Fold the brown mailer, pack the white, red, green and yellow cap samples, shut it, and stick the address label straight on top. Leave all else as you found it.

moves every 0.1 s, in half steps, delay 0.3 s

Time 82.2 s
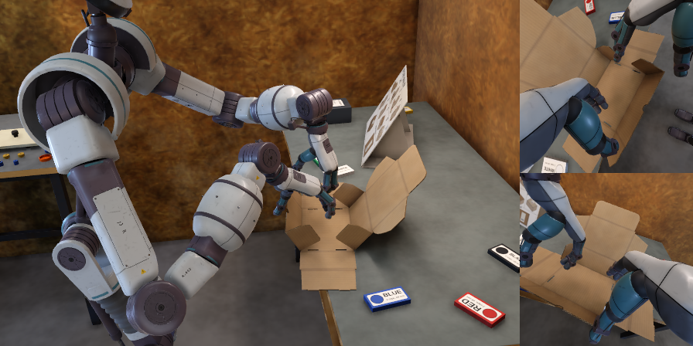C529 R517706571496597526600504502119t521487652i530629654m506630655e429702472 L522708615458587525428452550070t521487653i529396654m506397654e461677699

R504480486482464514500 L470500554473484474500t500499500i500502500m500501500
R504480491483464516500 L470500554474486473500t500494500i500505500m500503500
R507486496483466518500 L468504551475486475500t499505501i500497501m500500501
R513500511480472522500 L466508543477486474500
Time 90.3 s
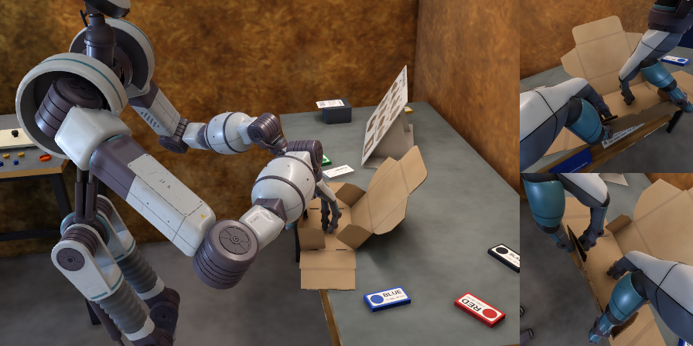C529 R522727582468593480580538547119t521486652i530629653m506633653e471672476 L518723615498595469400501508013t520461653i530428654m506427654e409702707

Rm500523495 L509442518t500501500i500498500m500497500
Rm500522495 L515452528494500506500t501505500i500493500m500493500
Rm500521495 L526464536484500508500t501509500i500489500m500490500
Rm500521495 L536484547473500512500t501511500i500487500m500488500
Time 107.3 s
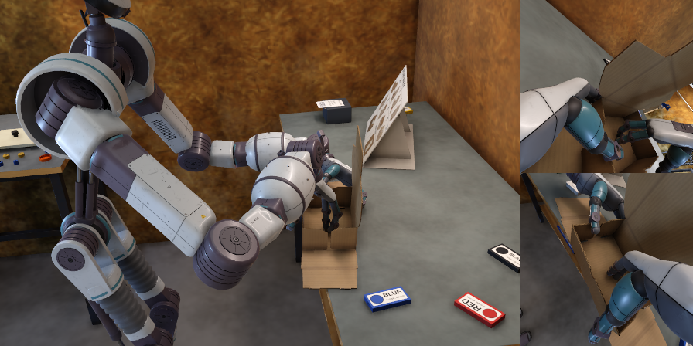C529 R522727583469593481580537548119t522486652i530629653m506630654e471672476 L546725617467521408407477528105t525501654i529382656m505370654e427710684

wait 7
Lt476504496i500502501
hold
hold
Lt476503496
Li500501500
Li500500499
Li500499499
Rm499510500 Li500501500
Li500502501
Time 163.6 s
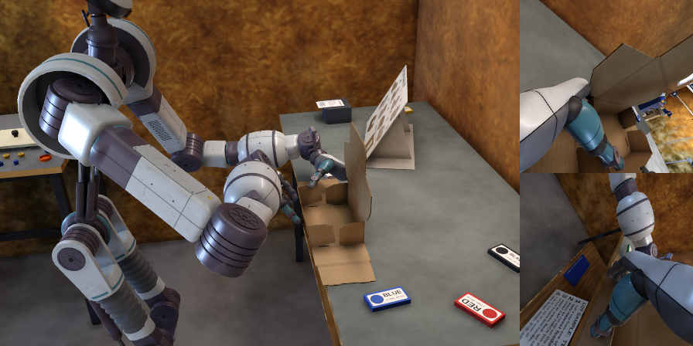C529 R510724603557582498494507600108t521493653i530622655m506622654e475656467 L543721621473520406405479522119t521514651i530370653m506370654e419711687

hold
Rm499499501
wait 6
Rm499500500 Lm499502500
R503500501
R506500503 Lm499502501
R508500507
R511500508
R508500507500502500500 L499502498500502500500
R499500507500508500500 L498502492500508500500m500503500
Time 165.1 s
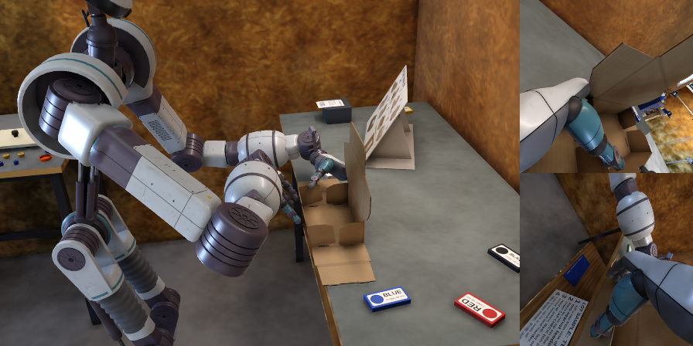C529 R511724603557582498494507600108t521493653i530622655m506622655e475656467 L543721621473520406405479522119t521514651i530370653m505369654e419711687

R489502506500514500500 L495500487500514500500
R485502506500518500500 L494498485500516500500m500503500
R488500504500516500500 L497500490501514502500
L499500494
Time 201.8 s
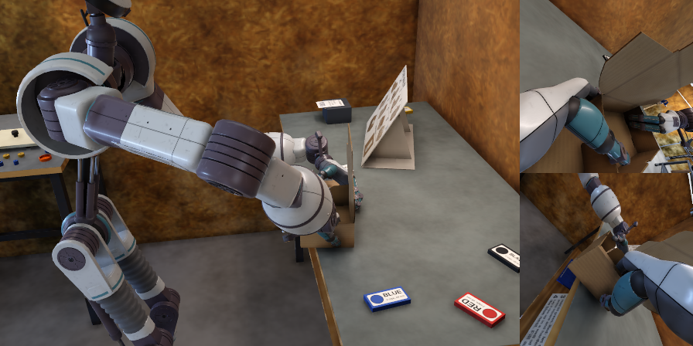C529 R540730569540589521499478597004t522549651i530574653m506573655e483608460 L543727619463521409408477532119t534512651i530370653m506370654e425709685

Rt503524490m501487495
Rt503525489i500485494m501486494
hold
hold
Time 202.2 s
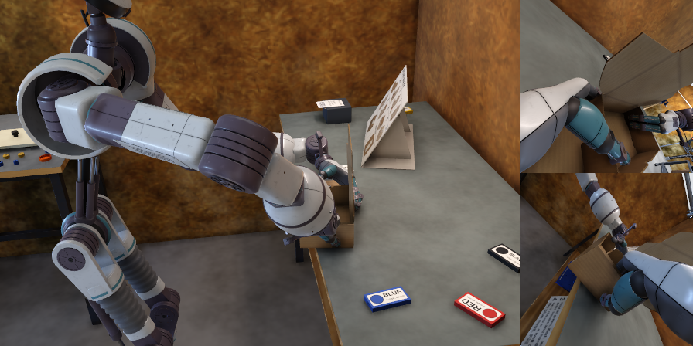C529 R539730568539589523498476597003t522550651i530574653m505573655e484607461 L543727619463521409408476532119t534512651i530370653m506370654e425709686

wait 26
Rt503524489i499485494m502485493
hold
hold
hold
hold
hold
hold
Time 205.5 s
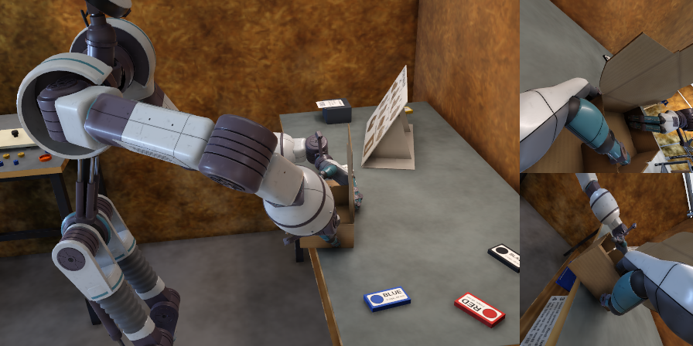C529 R539730568539589523498476597003t523550651i530574653m507573655e484607461 L543727619463521409408476532119t534512651i530370653m506370655e425709686

hold
hold
hold
hold
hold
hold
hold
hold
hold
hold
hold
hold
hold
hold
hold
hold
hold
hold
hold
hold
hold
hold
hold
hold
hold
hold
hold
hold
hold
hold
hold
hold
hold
Rt503523490m500484492
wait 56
Rm501483491
hold
hold
hold
hold
hold
hold
hold
hold
hold
hold
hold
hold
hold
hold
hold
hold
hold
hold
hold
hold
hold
R502502504501502497500t502520492i500488496m500484492
R500502504499504494500t502515495i500491497m499486493
R497502504498504492500t501511496i500494498m499487493
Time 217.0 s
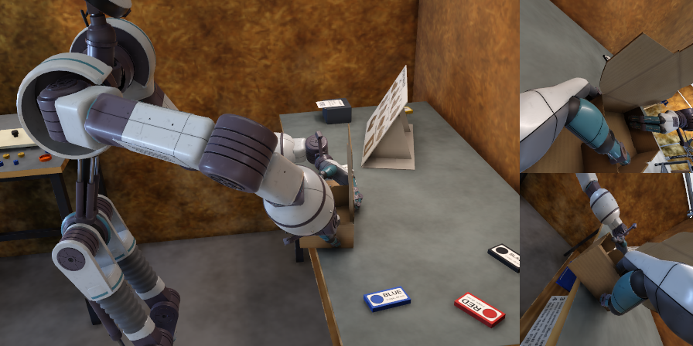C529 R539730568539589523498476597003t523550651i530574653m507573655e484607461 L543727619463521409408476532119t534512651i530370653m506370655e425709686

R493502513499502494500t501510497i499497499m500489494
R494502514499502494500t501508497i499498499m501490495
R498500505498504492500t502507498i500499500m501492496e429618451
R499502498496504488500t502507498i500501500e420626456
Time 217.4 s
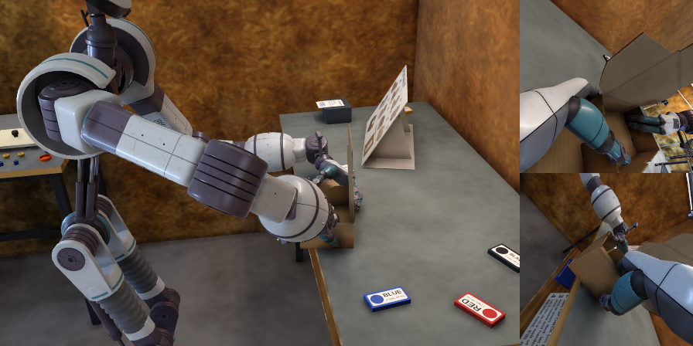C529 R539730569543588521499478597004t523548652i530573653m505572654e479615455 L543727619463521409408476532119t534512651i530370653m506370655e425709686

R499502498495506487500m501493497
R500504500493508483500t501507498
R502504499493510483500i500499500 Lm500500499
R501502502493510483500t500506498 L502504504496498497500
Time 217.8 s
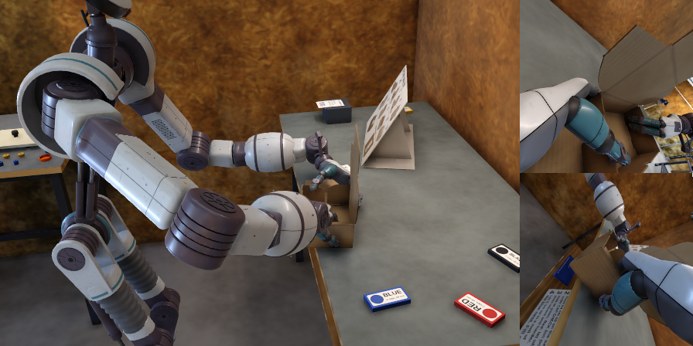C529 R539730569548586517499481598005t523547652i530574653m505572654e467635446 L543727619463521409408476532119t534512651i530370653m506369655e425709686

R501502502493510483500t500505499 L504492507497494504500i500501500
R501502502495508487500 L507482510500492509500
Rm500491496 L507474510501490511500t491497500
R500500500 L509470513501490511500i500499500
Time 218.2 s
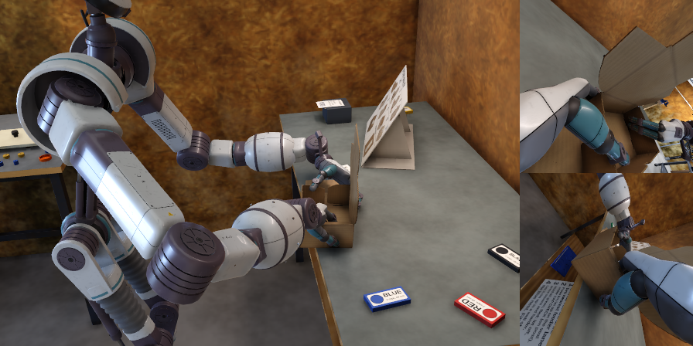C529 R539730569557582509504486599005t523548652i530575653m506573655e456652444 L543726620464521409408475531119t531511651i530370653m506369654e425709686

R500502500 L507472514503490510500t498503501m500501501
L508478528504492507500t500504501
L506484546505494502500t500504500
L507490564507496496500t502502499
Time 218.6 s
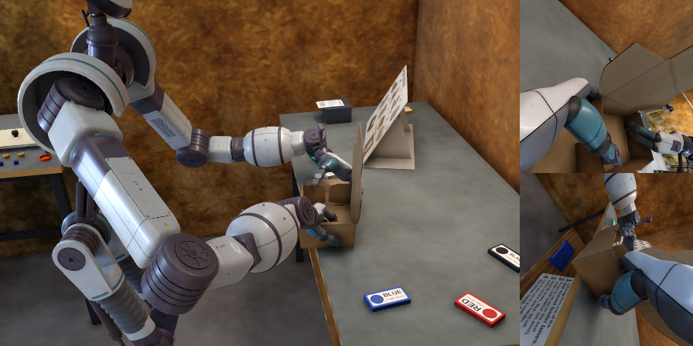C529 R539730569561579506506488599006t523547652i530574653m506573655e452658445 L545721622468520407409467524119t520509651i530370653m506369654e424708689

L505490570508496494500t502501500
R504502503500496500500 L505492570510498493500
R511502503500490500500 L505492570510498493500t501498501i500502501
R518502504500486500500 L502490569510496493500t500490502i500509502m500504500
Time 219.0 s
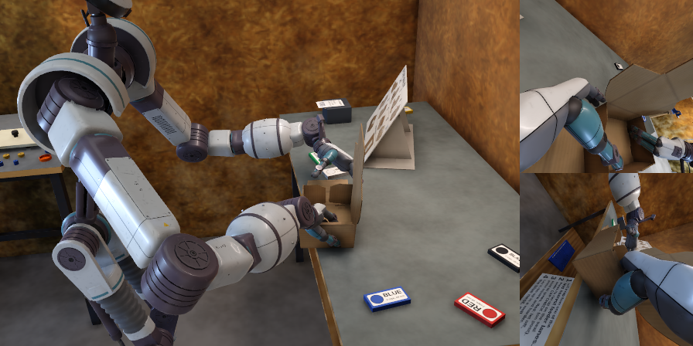C529 R539730569561579507506488599006t523547652i530574653m506573655e452658445 L547718631472524407408466519119t520513652i530370653m506370655e423705694

R522502502500484500500 L496492565513494491500t500489501i500512501m500507499
R521502505500484500500 L482490552519492485500t500490501i500513501m500510500
R522500502500484500500t499506498i500498500 L467488531525490480500t500492500i500510500m500511500
R515502508501484502500 L456490512527488479500t500491500i500510500m500511500
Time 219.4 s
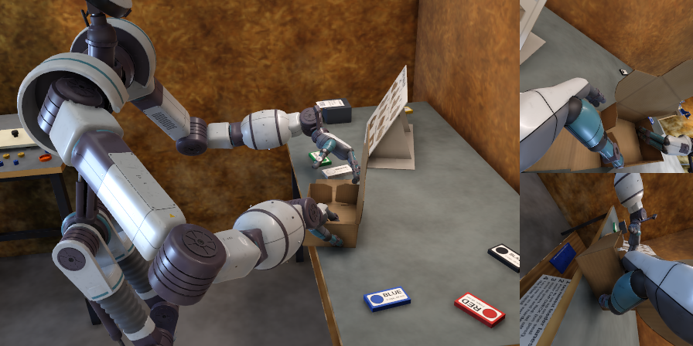C529 R541730570560579511499488599005t523548652i530575653m506572655e456653445 L548716645476531408406470515114t521508653i530376655m506372655e422702701

R515502508501484502500 L456492503525490480500t500490500i500510500m500511500
R517500502501486502500t499503499i501500500m500494498 L458492502522490482500t500490500i500510500m500511500
R522500500500490500500t499505499i500499500 L457492500524490481500t500490500i500510500m500511500
R520500496499490498500t499506498 L453492500526488477500t500491500i500510500m500511500
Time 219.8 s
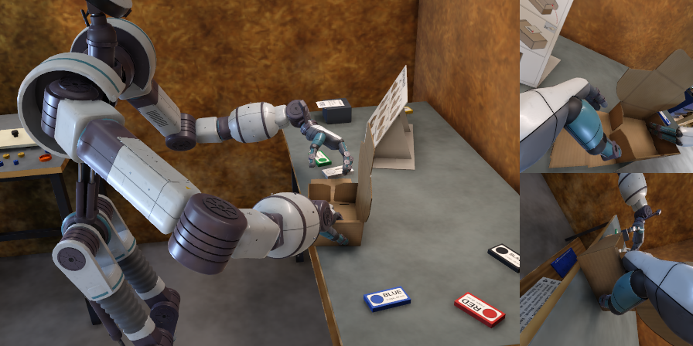C529 R545730571559579518487487598005t523548652i530575654m506572655e467639448 L542714651488549414402481504088t522496654i530390655m506385654e411700708

R506502499499492494500t499508498i500497499m501493497 L448492500528488476500t500491500i500504500m500510500
R501500497501496486500t499506498i500498499m501494497 L447490498528488476500t500498500i500503500m500505500
R491506500502500483500t499507498 L453492497525488480500t500498500m500504500
R495502496503500480500 L461492495522490482500t500502500m500501500
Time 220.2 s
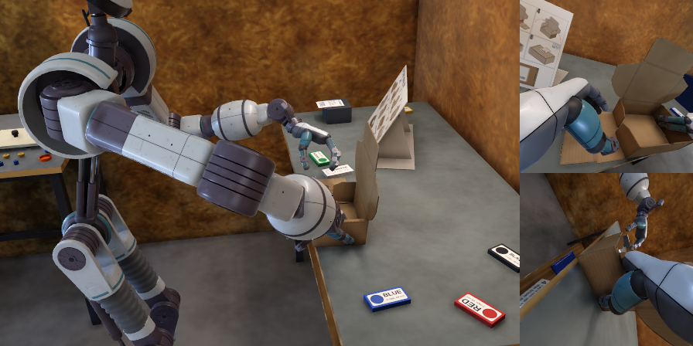C529 R549730572558578522479488597005t523547652i530575654m505571655e481617458 L534714652502564423400496494064t522485654i530402655m506399654e397699713

R498500496504500478500 L467494497521492484500t500497500i500504500m500502500
R499502498503500480500 L462496500522490482500t500499500i500501500
R500508496502500483500 L454498499525488480500
R502508495501500486500 L449496498529488478500t500499500
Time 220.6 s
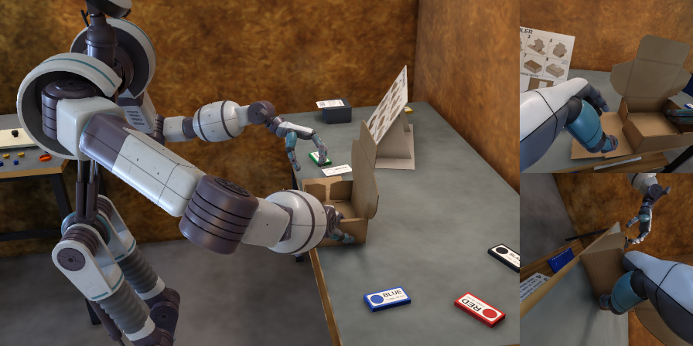C529 R548730571566571523477489597005t523548652i530575654m506572655e473631452 L525712653518575436402513487059t522483654i530404655m506404654e382699713

L452496498531488477500
R504512495 L459504499530490475500
L467512502530492475500
L473520505531494477500
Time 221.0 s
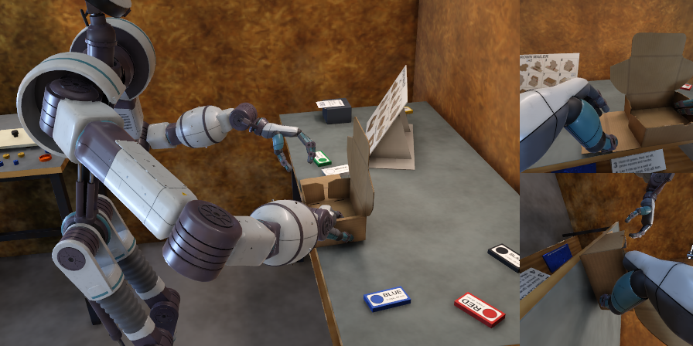C529 R548729572571566524477489597005t523548652i530575654m506572655e465643447 L517711654534581453406530483056t522481654i530405655m506405654e368703707

L479524507533496476500
L481526508532498474500
L481526508532498474500
L481526508530496475500
